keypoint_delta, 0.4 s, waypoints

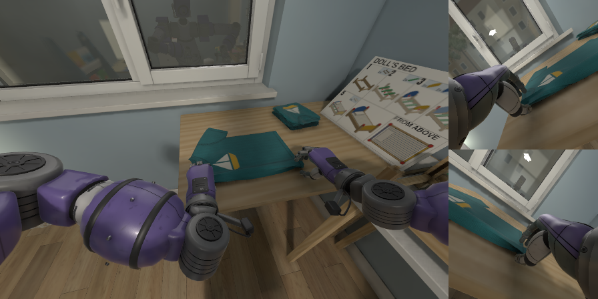R 254 372 328, -11 83 54, -17 -55 82, 29, tips 15 25 125, 21 69 125, 4 69 125, -12 69 122. L -54 370 267, -10 83 55, 16 56 -81, 30, tips 15 -25 125, 21 -69 125, 4 -69 125, -13 -69 122. Base. Head -12 42. Camera 1186, 0 67 74, 100 0 0

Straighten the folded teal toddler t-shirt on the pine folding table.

R500475497504504484504516481t500499500i500500500m500500500r500500500 L500474498505510474503513487t500500500i500500500m500500500r500500500 B500500500 E496500
